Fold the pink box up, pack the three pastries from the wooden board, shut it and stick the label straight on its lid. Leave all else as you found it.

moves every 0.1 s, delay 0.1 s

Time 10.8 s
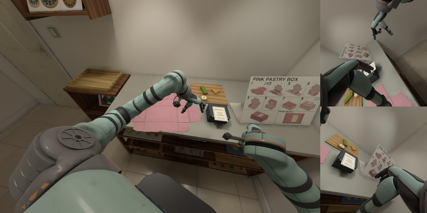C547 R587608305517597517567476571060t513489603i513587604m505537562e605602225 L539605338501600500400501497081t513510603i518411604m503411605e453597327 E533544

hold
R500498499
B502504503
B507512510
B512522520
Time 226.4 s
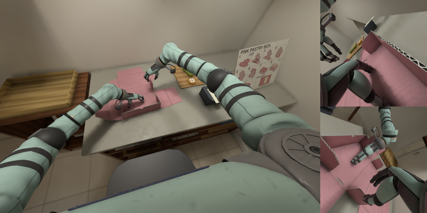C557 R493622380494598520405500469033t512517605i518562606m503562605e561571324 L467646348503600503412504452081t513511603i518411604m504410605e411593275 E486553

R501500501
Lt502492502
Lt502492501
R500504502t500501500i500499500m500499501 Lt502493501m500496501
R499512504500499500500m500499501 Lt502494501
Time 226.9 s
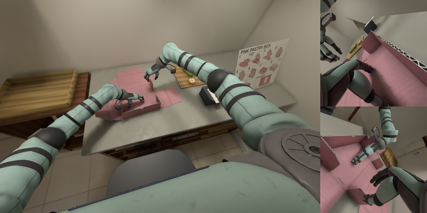C557 R493622380494598520405500469033t512517605i518562606m503562605e561571324 L467646348503600502412504452081t513511603i518411604m504410605e411593275 E486553

R499518507t500503500i500497500m500499500 Lt501496500
R498521508500499500500t500502500i500498500m500498500
R498521508500499500500t500502499i500497499m500498499
R498520507t500501500i500499500m500498500 Lt502494501m500498500
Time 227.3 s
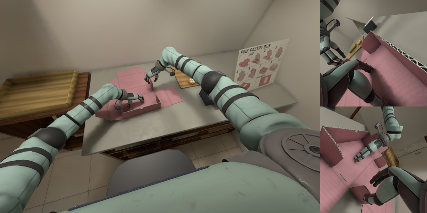C557 R492629382493598520405500468029t513519605i518559606m503561606e554573324 L467646348503600502412504452081t513511602i518411604m504409605e411593275 E486553

R499515505
R500506503500499499500
hold
R501500502500500500500
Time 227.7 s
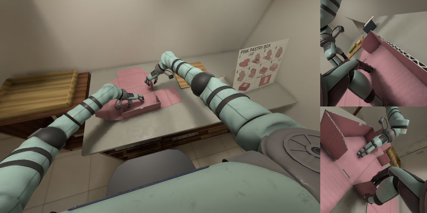C557 R492635383493598519405500467026t513520605i518559606m503559606e545573322 L467646348502600502412503452081t513511602i518411604m504409605e411593275 E486553

Rt500505500i500493500m500494500 Lm500499502
R501500501
Rt500505500i500493500m500494500
Rt500505500i500493500m500494500
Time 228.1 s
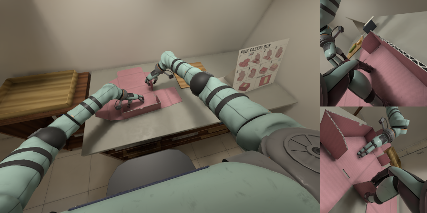C557 R492635383493598519406500467019t513523605i518554606m503555606e544573322 L467646348502600502412503452081t513511602i518411604m504409605e411593275 E486553

Rt500505500i500493500m500494500
Rt500505500i500492500m500494500 Lm500500502
Rt500505500i500494499m500494499
Rt500505500m500494499
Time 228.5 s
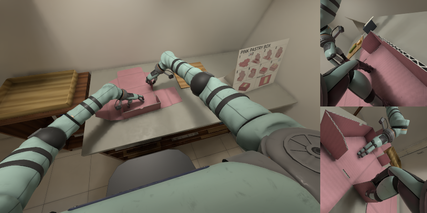C557 R492635383493598519406500467005t513529605i518546606m503548606e545573322 L467646348502600502412503452081t513511602i518411604m504409605e411593275 E486553

R501500501t500501499m500499499
R502499499501500500500t501515494i499489496m500496498
R503498497502500501500t504528485i498480490m501492495
R504496494502500502500t506536478i497474484m501488493 Lt501494502
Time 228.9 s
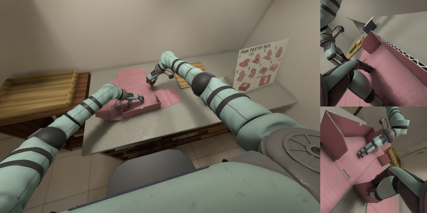C557 R492635383494598520406501467000t513531604i518543606m503544605e548574323 L467646348503600502412503452081t513511602i518411604m504409605e411593275 E486553

R505496490503500501500 Lm500501502
R506496487504500502500
R507497484504500502500
R507498482504500502500e532504495 Lt501493501
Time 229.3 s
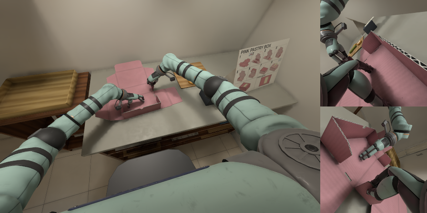C557 R493634379492596526406501467000t512533604i517542605m504542604e561578321 L467646348503600502412504452081t513512602i518411604m505411605e411593275 E486553

R506500481505500502500 Lt501494501
R506503481505499502500 Lm497500502
R506506481504499503500 Lt501494501
R506509483504500503500 Lm496501502
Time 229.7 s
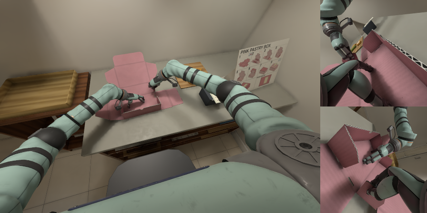C557 R495634372490594533405501468000t512533604i517542605m504542603e574580318 L467646347503600502412503453081t513511602i518410604m507409605e411593275 E486553

R505512485504500502500
R505513487503499501500m500491496 Lm495502501
R504513490503499501500
R502513493502500501500 Lm494503501
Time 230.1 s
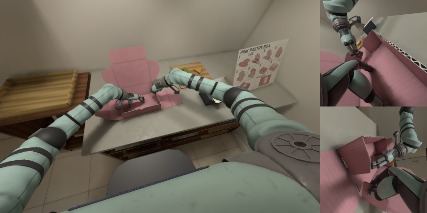C557 R497637366486590541405500467000t511533604i517542605m504542603e581584315 L467646348503600502412503453081t513511602i518410604m506409605e411593276 E486553

R502512495501500500500 Lm494503502
R502511497t509535478i497475485m502492497 Lm494504502
hold
R500505501 Lm494504502
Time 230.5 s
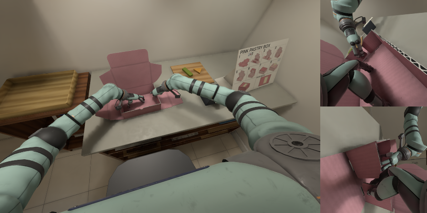C557 R498641363484588545406500467000t511533604i517542605m502542603e583587312 L467647348502600502412503453081t512511602i518410604m505409604e411593276 E486553

hold
Ri497474484m503492496 Lm494505503
Lt503495501m493505503
hold
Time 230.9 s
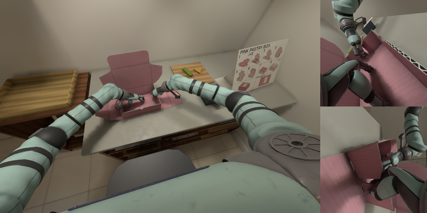C557 R499641363484588545406500467000t512533604i518542605m502542604e583587312 L467647348502600502411503454081t512511602i518410604m504409605e411593276 E486553

Rm499490495 Lt504495501m493506502
Lm493506502
hold
hold
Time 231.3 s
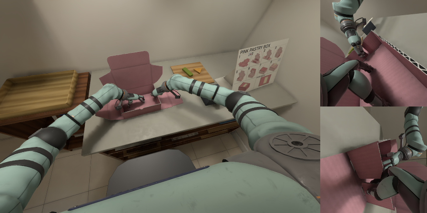C557 R499641363484588545406500467000t513533604i518542605m507542604e583587312 L467646348503600502411503454081t512511602i518410604m504409605e411593276 E486553

R500503501 Lm493506502
Lt505494501
Lm493507502
hold
Rm498489494
hold
Lt506495502m494508503
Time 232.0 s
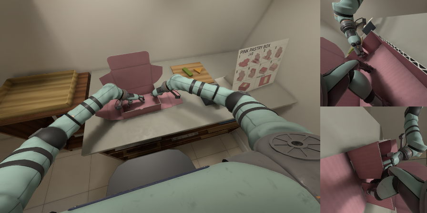C557 R499641363484588545406500467000t512533604i518542605m504542604e583587312 L467647348503600502411503454081t512511602i518410604m503409605e411593276 E486553

Rt509534478m501492496
Lt506494502
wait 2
Lt507494501
Lt507495501
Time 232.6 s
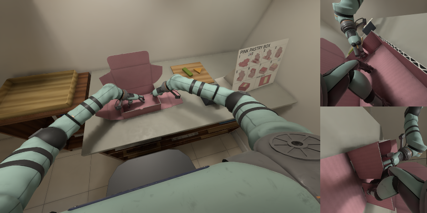C557 R499641363484588545406500467000t512533603i518542605m501542604e583587312 L467646348503600502411504454081t512511602i518410604m503410605e411593276 E486553

Ri497473483m503493496
hold
hold
Rt508534479m500491495 Lm494508502
Lt507495501
